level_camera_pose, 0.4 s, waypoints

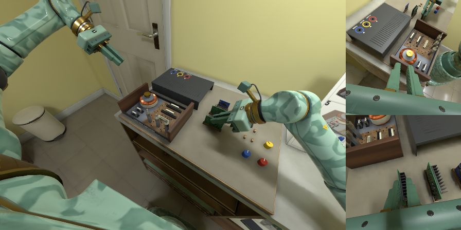R 162 352 282, -58 71 39, 56 1 83, 13. L -211 214 465, 68 71 -17, -24 0 -97, 14. Base. Head 24 49. Camera 1264, 0 76 65, 100 0 0
R540588320442571539556501583013 L447553366568571483476500403014 B500500500 E500500

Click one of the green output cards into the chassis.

R539574322442571539556501583000
